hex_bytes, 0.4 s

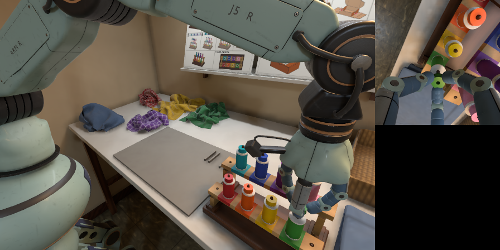R 181 292 226, 1 100 0, 69 -1 72, 15, tips 0 -14 146, 14 8 146, -14 8 146. Base. Camera 1228, -4 46 89, 100 8 0

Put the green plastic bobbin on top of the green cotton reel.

7FD7FF897800800800FFC800800800800800800800800800800800800
